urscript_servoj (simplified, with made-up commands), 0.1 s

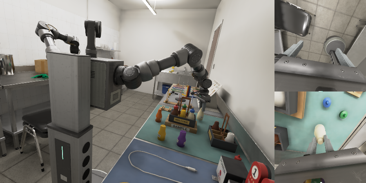R joints -42 132 -11 76 -32 34 -5, 471 -709 104, 7 -12 -99, 88 47 0, 25. L joints -18 131 18 113 -68 33 133, 417 478 236, 0 0 -100, 0 -100 0, 110. Torso joints 698. Base. Camera -633 -534 462, 92 30 -27, 34 -93 10
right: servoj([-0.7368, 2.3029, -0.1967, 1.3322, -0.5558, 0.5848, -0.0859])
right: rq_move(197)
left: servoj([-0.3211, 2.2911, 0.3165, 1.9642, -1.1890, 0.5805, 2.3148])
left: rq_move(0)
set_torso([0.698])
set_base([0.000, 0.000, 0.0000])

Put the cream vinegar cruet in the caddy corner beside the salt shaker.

right: servoj([-0.5601, 2.2915, -0.3134, 1.4555, -0.5974, 0.5498, -0.0398])
right: rq_move(208)
left: servoj([-0.3186, 2.2904, 0.3159, 1.9650, -1.1900, 0.5807, 2.3143])
set_base([0.000, 0.000, 0.0001])
